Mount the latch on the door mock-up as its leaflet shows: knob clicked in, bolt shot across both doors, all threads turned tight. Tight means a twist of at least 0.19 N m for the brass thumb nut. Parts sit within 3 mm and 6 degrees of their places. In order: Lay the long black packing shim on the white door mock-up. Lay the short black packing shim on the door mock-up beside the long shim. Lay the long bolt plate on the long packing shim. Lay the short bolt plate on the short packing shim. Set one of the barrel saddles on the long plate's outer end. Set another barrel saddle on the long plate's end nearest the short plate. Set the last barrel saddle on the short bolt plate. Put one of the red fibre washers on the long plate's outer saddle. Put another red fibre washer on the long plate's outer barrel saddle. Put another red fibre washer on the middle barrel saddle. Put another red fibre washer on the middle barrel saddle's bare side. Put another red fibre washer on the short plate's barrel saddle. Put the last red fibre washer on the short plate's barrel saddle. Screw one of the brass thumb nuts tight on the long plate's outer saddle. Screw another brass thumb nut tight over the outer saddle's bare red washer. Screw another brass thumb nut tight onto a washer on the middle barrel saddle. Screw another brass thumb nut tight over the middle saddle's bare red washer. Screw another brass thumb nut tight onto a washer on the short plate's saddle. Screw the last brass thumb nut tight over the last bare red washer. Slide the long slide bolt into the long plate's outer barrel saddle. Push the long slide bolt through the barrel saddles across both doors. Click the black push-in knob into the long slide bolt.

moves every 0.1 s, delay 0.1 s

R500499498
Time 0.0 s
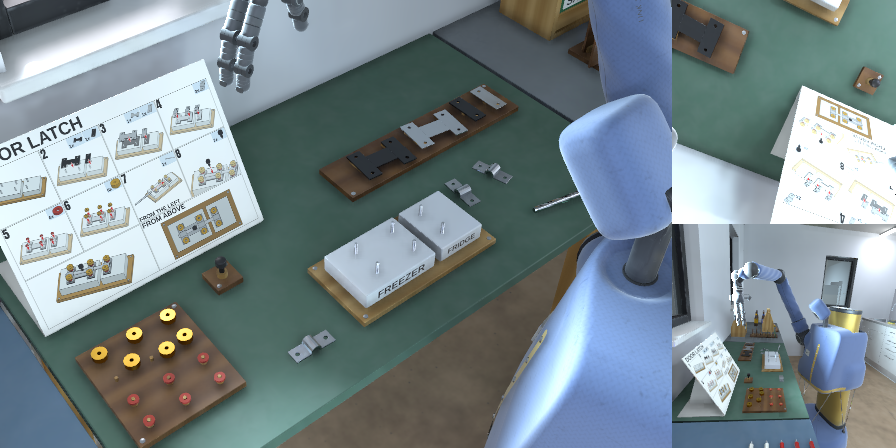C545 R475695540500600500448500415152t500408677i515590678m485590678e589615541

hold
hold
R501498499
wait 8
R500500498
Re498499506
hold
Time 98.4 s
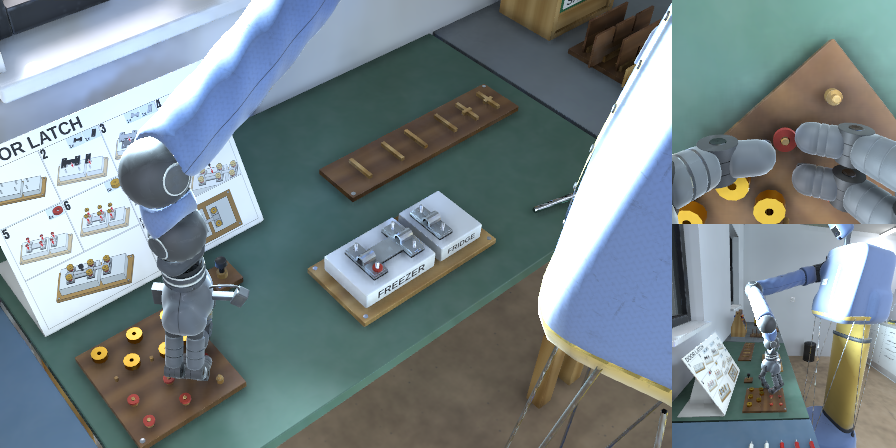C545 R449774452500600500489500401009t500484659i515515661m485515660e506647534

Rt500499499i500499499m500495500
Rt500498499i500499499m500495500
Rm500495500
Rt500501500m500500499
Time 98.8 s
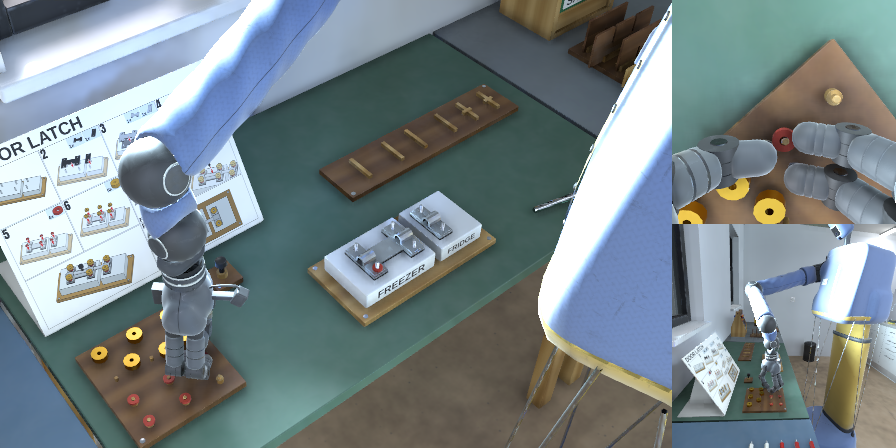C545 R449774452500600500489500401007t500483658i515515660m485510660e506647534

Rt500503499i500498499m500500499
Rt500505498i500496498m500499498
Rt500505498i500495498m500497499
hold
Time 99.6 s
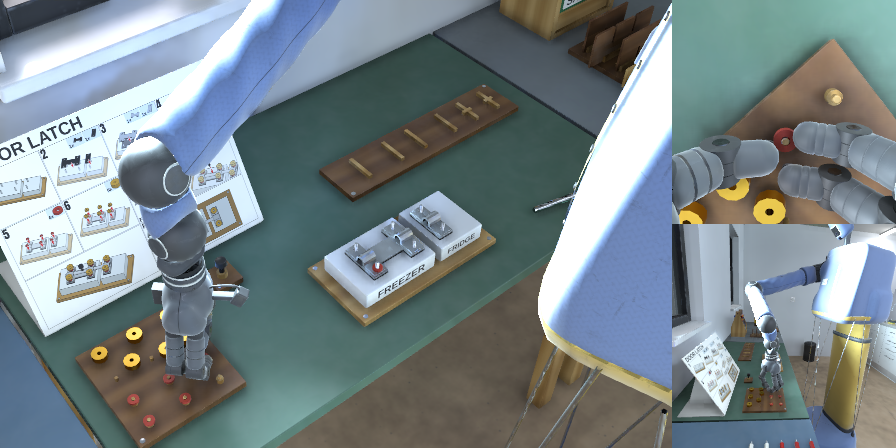C545 R449774452500600500489500401004t500485659i515515661m485507658e506647534

hold
R500491499
R501482500
R506472504501502500500
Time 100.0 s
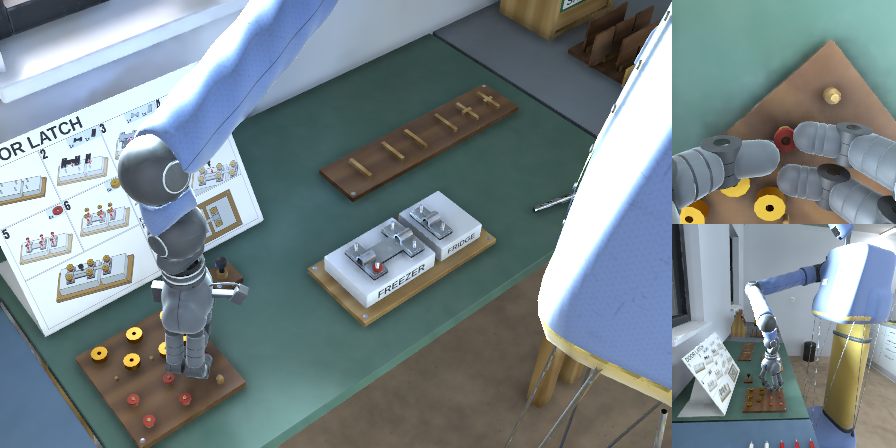C545 R449771453500600500489500401003t500485659i515515661m485506658e506645535

R513466509501504500500e501470517
R523467519500508500500e505462526
R533473526500511500500e516472536
R540482532500513499500e527488543
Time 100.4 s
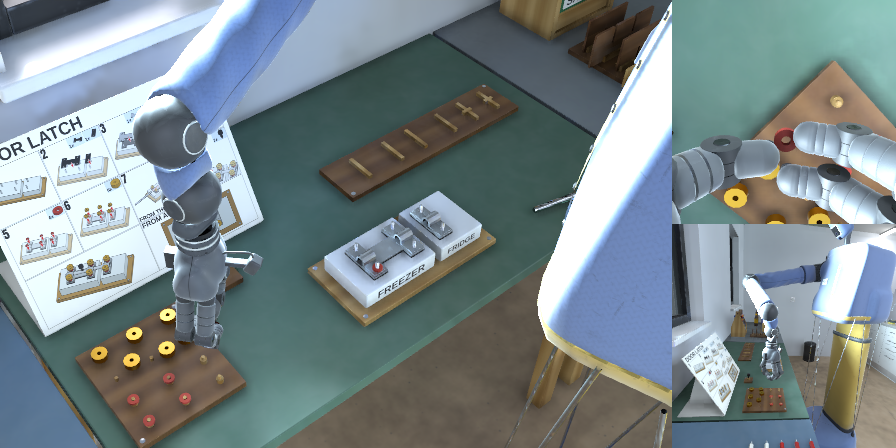C545 R458758460499600500478500402003t500485659i515516661m485506658e510632546

R541488534500514499500e530495541
R541494535500515499500e527483538
R542497534500515499500e527482535
R542498533500515499500e533491537
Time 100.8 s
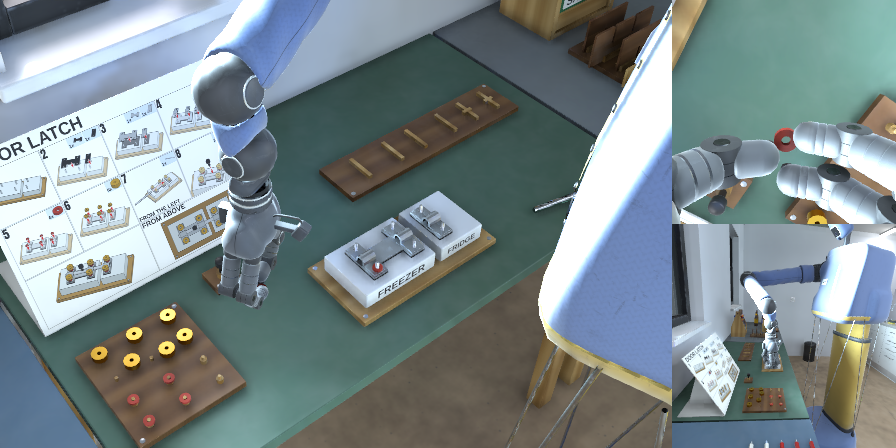C545 R476755475499600500458500409003t500485659i515516661m485506658e522626562

R543499534500515499500e538499537
R543501535500515499500e542503537
R541501534500515499500e543502535
R539503532500515499500e542503531
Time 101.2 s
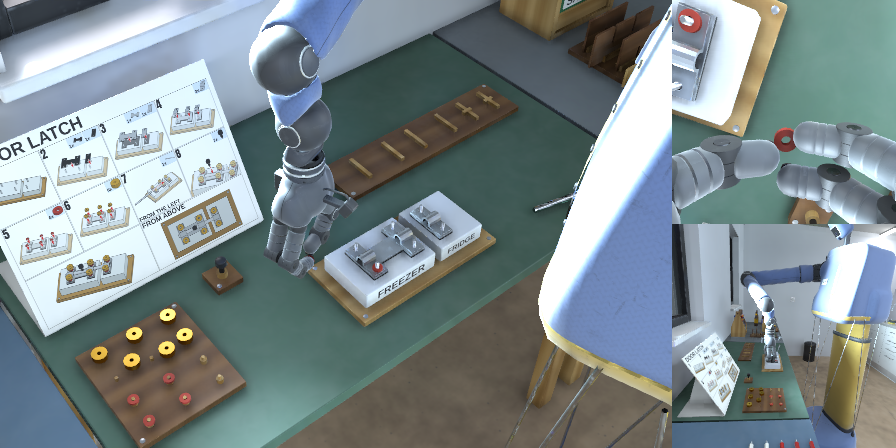C545 R494755490500600500439500420003t500485659i515516661m485506658e539627577

R536504529500514500500e541502528
R531506524501513500500i500492496e536505523
R524507519501512499500e528506516
R515509511500508499500
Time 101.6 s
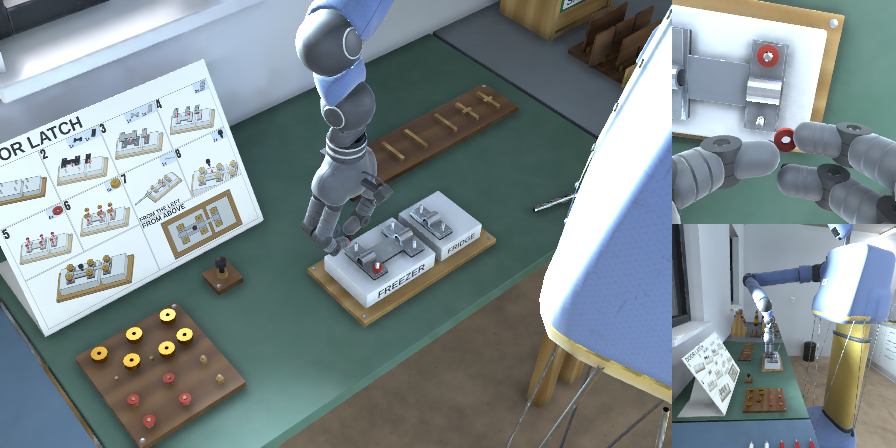C545 R507758501499600500425500434003t500485659i515515661m485506658e553628587

R507509505500505499500
R502505501
hold
hold
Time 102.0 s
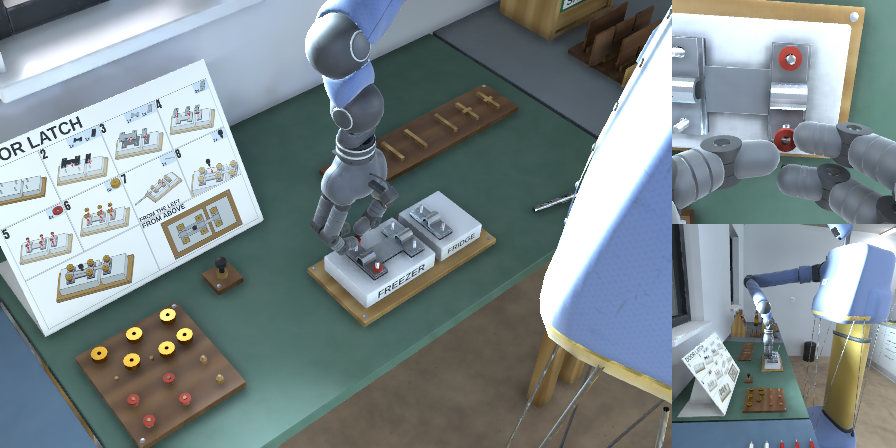C545 R509761503500600500422500437003t500485659i515515661m485506658e555630588

R501499498
hold
hold
R500498498
hold
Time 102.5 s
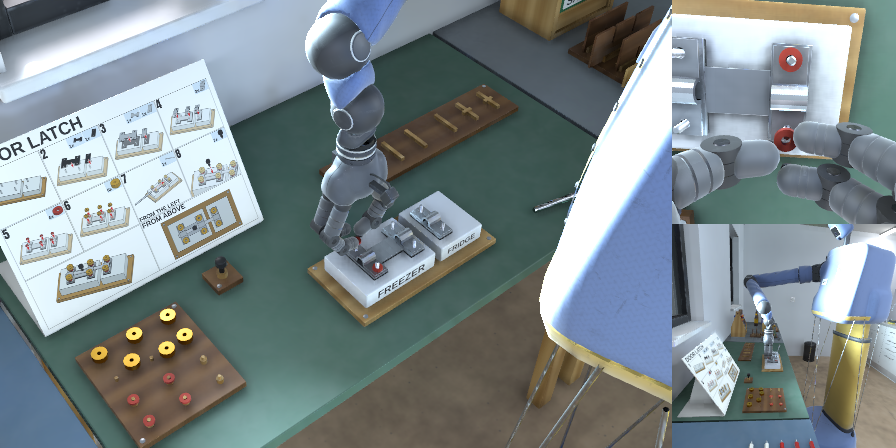C545 R509761502500600500422500437003t500485659i515515661m485506658e555630588

R500499498
hold
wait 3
R501501499
R501502499
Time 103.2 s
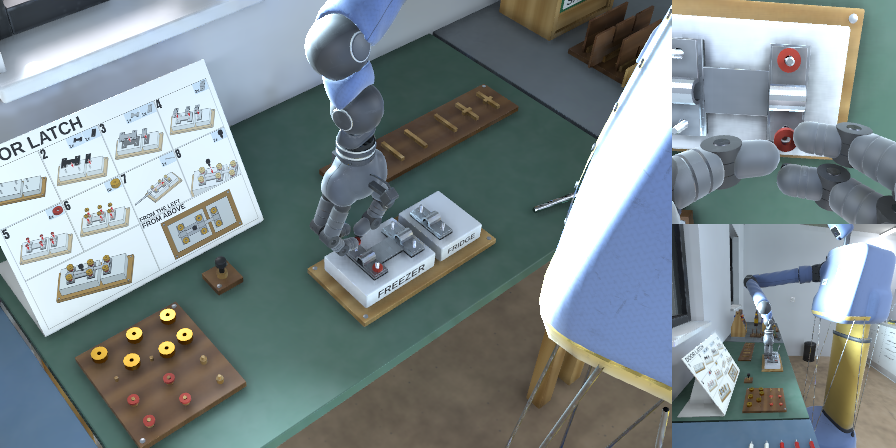C545 R509761502500600500422500437003t500485659i515515661m485506658e555630588

R500503499
R500503499
R500504498
R500504498
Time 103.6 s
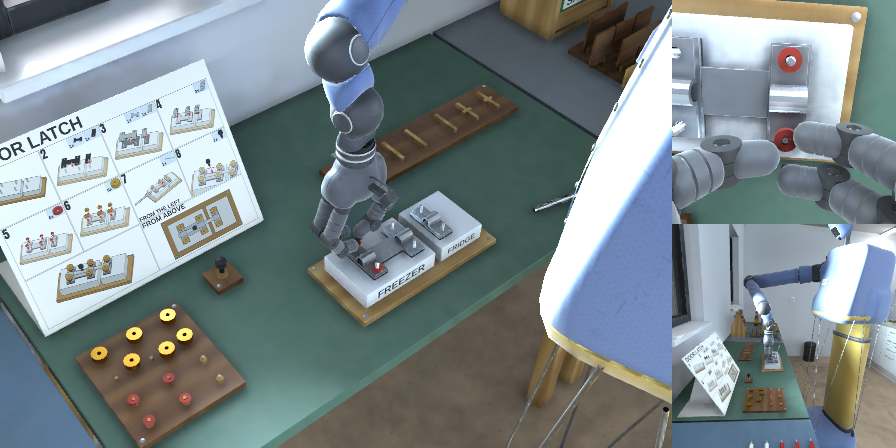C545 R509763502500600500422500437003t500485659i515515661m485506658e555632587

R500504499
R500504499500500501500
R500503499
hold
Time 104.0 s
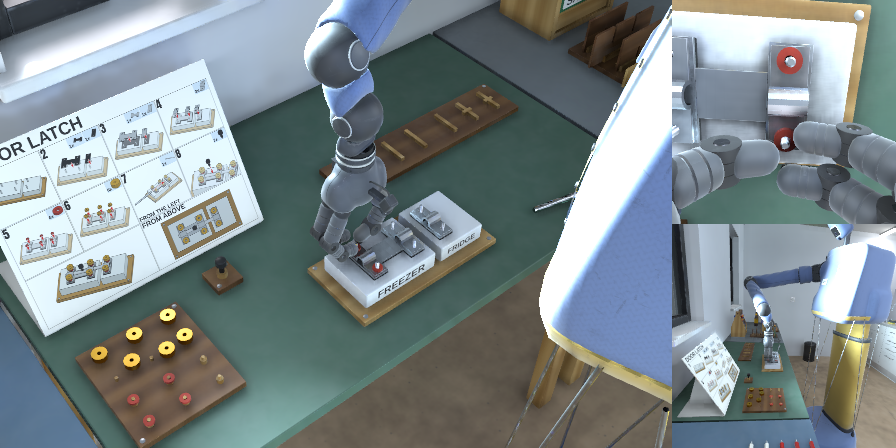C545 R509765502500600500422500437003t500485659i515515661m485506658e556633587

hold
hold
hold
hold
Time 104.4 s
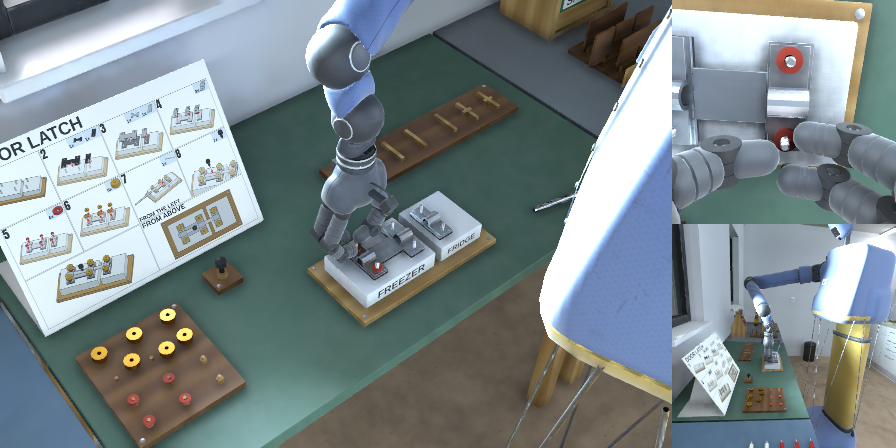C545 R509765502500600500422500437003t500485659i515515661m485506658e556633587

hold
Rt500504498i500491495
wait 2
Rt500502499i500496498
Rt500500499i500500501
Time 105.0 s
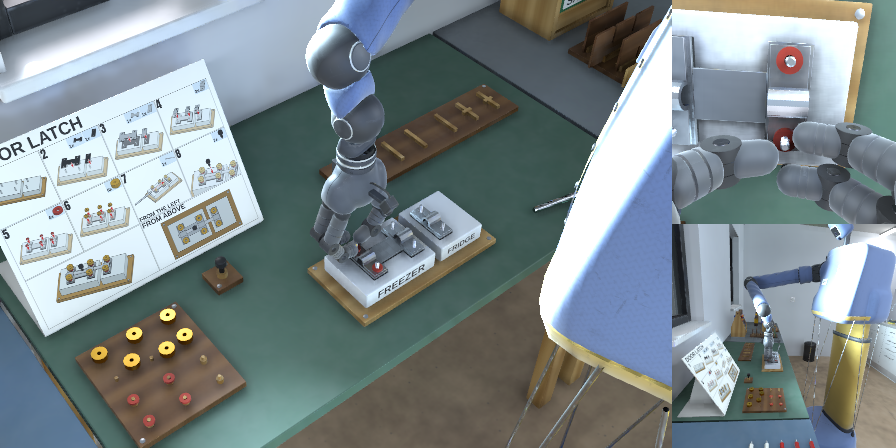C545 R509765502500600500422500437003t500485660i515515661m485506658e556633587

Rt500499500i500502500m500502500
Rt500497500i500504500m500503500
Rt500495500i500505500m500506500
Rt500497500i500501500m500508501
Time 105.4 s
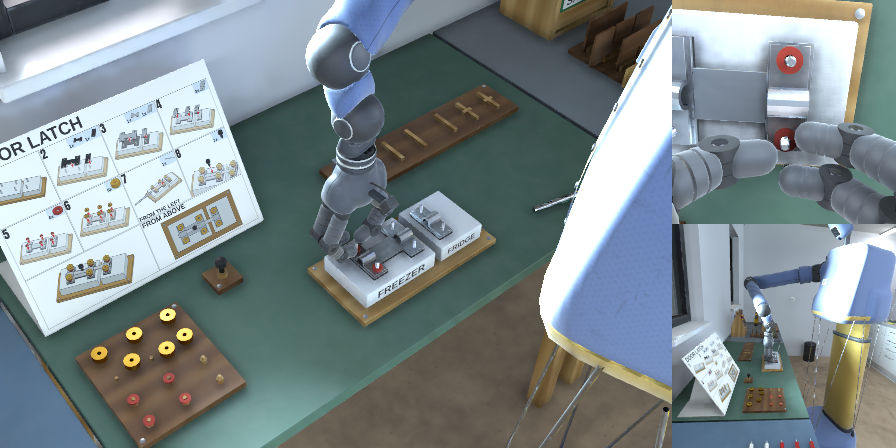C545 R509765502500600500422500437009t500482659i515518661m485509658e556633587

Ri500499499m500507501
Rm500505502
Rt500501499m500503501
R500498499
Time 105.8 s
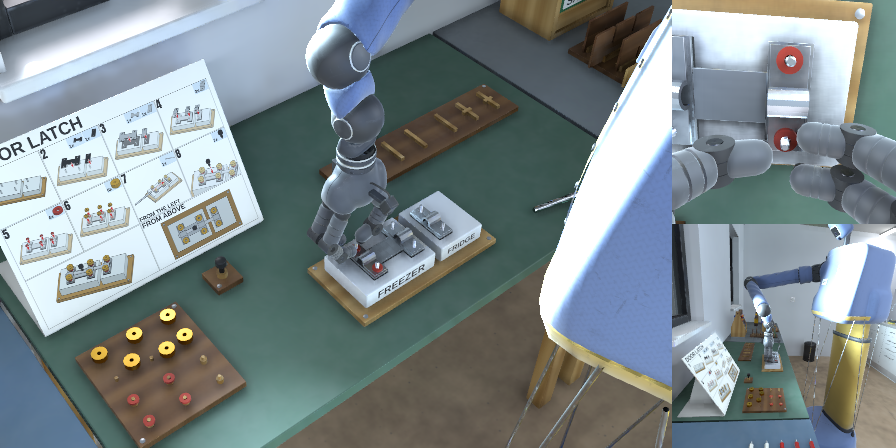C545 R509765502500600500422500437013t500481659i515517660m485516660e556633587

hold
hold
R501499499
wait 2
R500490499t500497500i500502500m500503500
R499482497
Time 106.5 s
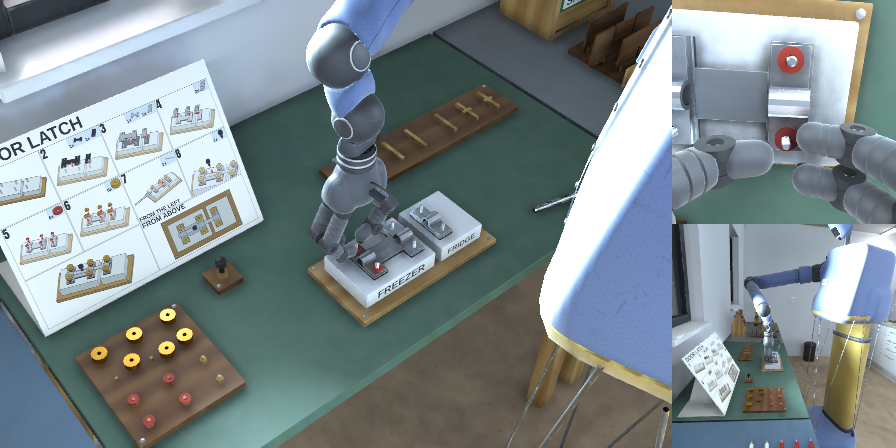C545 R509765502500600500422500437013t500482658i515517660m485517660e556633588

R490477488500497500500t500498500e486484495
R481478476500493500500
R471483465501486499500
R465490458501478499500
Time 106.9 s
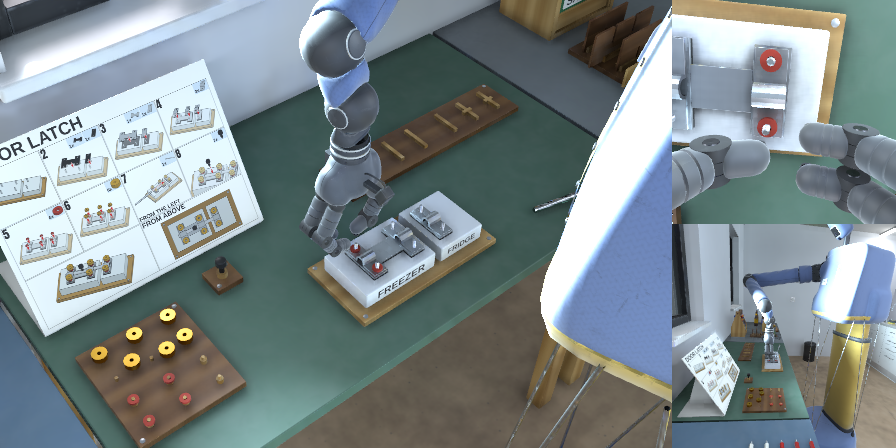C545 R503756496499600500427499432018t500479658i515519660m485520660e545627582

R462495455500472500500e453497465
R462497456500469501500e455495463
R463498457500467501500e457495461
R463498457500467500500e460496461
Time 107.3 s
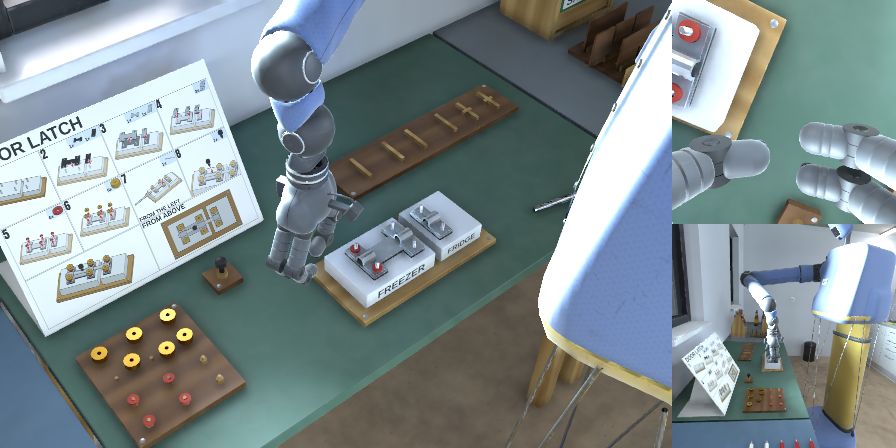C545 R487755478500600500461500408018t500479658i515519660m485520660e525625565

R462498456500467500500e461495458
R462499455500467501500e463495456
R462499456500467501500e466494456
R463500457500467501500e469494456
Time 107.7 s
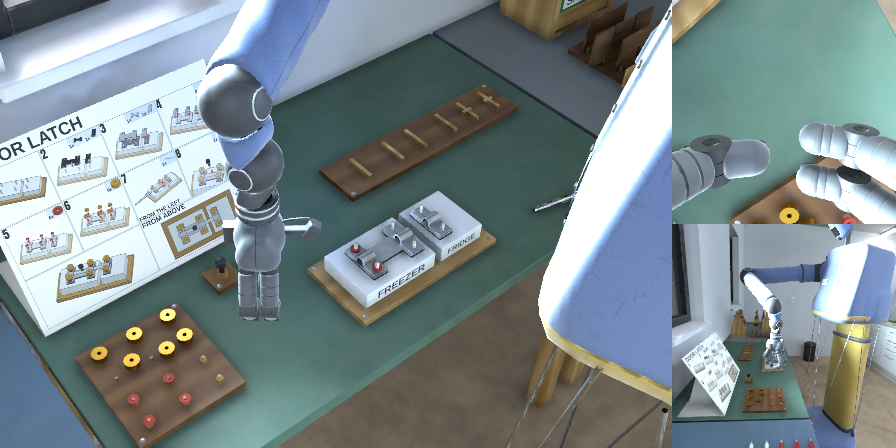C545 R471755460500600500508500400018t500479658i515519660m485520660e508623546

R462503457500467501500e470496452
R463506457500467501500e472498450
R466512459500467501500e475501450
R470517463500467501500e479502453
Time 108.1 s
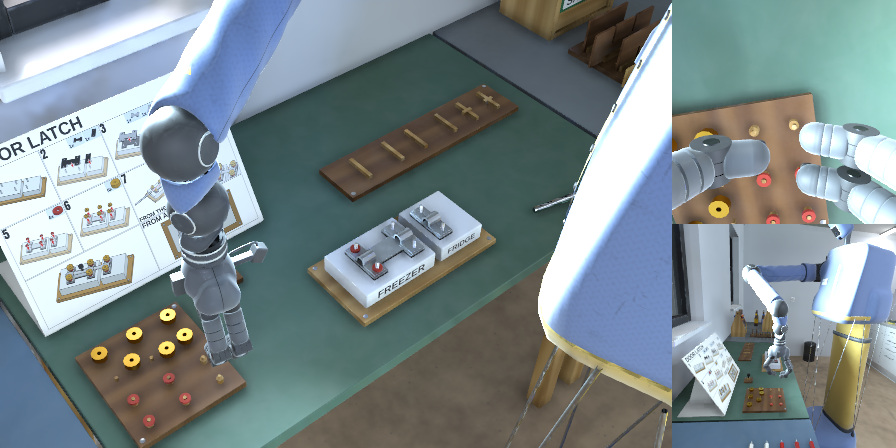C545 R455757443500600500554500416018t500479658i515519660m485520660e496621525

R478522473500470501500e485504462
R485523482500473501500
R493520491499480501500
R498515497499488501500
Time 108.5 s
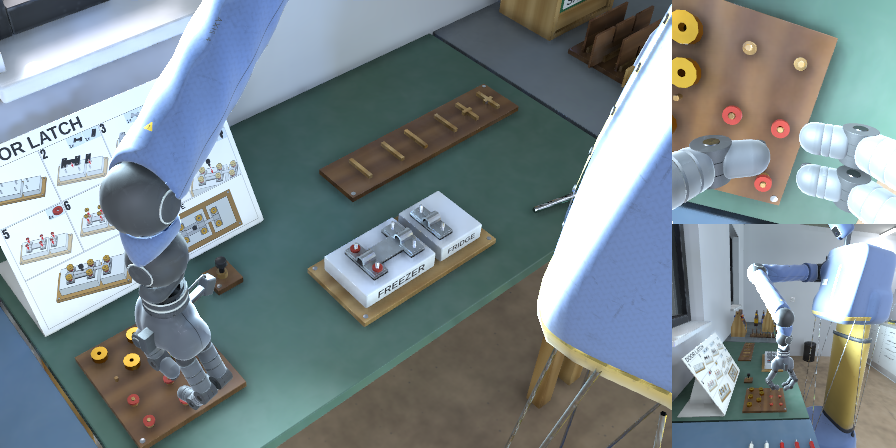C545 R446766432501600501584500446018t500479658i515519660m485520660e491623511

R500507500500495501500
hold
hold
hold
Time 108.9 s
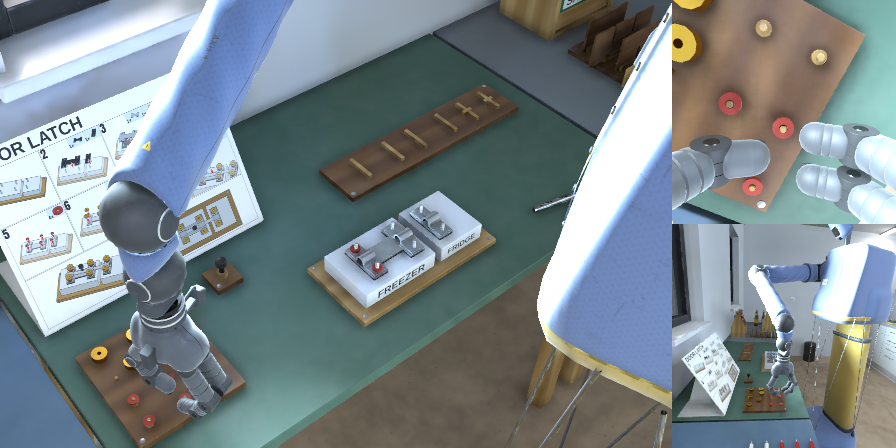C545 R445769432500600500588500452018t500479658i515519660m485520660e491624510

R501501500
R500504500
R500506500e502512500
R500507500e504515503
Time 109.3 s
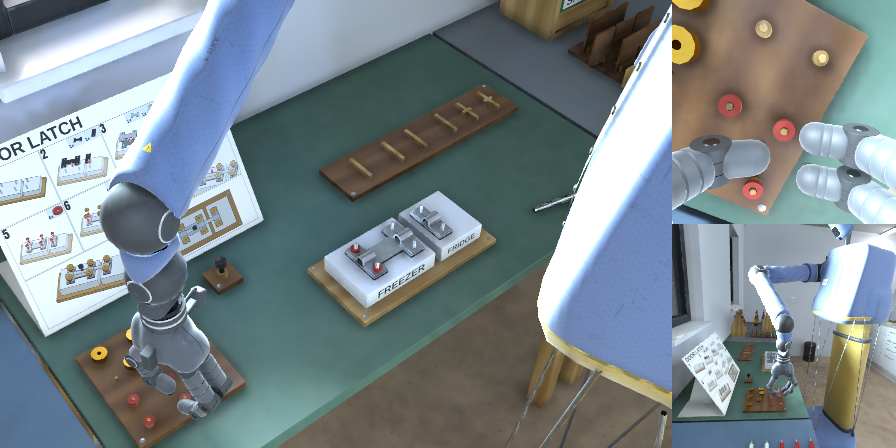C545 R445771432500600500588500452018t500479658i515519660m485520660e491626510

R501507500e504517503
R501506500e504516503
R501503499e503511502
hold
